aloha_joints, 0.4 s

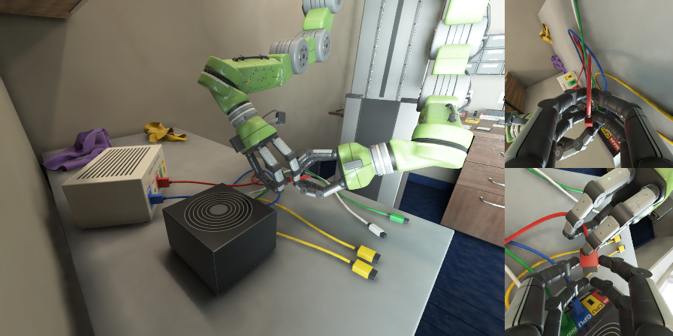R joints -11 22 45 21 72 -110 -31, 570 49 94, -15 57 -80, 27 81 53, 26, tips 18 -21 145, 18 21 146, -18 9 145, -18 -7 146. L joints 11 -22 49 60 93 -91 -85, 519 56 89, 38 -83 -40, 23 51 -83, 0, tips 19 8 146, 18 -8 147, -18 -11 143, -18 11 144. Torso joints 747. Base. Camera 913 319 325, -62 -66 -41, -72 69 -2
[0.195, -0.386, 0.864, 1.038, 1.632, -1.595, -1.485, 0.00, 0.019, 0.008, 0.146, 0.018, -0.008, 0.147, -0.018, -0.011, 0.143, -0.018, 0.011, 0.144, -0.191, 0.385, 0.780, 0.373, 1.258, -1.926, -0.540, 0.20, 0.018, -0.021, 0.145, 0.018, 0.021, 0.146, -0.018, 0.009, 0.145, -0.018, -0.007, 0.146, 0.747, 0.000, 0.000, 0.000]

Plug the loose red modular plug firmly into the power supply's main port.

[0.196, -0.387, 0.864, 1.039, 1.632, -1.595, -1.485, 0.00, 0.019, 0.008, 0.146, 0.018, -0.008, 0.147, -0.018, 0.005, 0.135, -0.018, -0.005, 0.135, -0.189, 0.382, 0.786, 0.373, 1.261, -1.931, -0.537, 0.30, 0.019, -0.026, 0.146, 0.018, 0.026, 0.147, -0.018, 0.025, 0.146, -0.018, -0.025, 0.147, 0.747, 0.000, 0.000, 0.000]
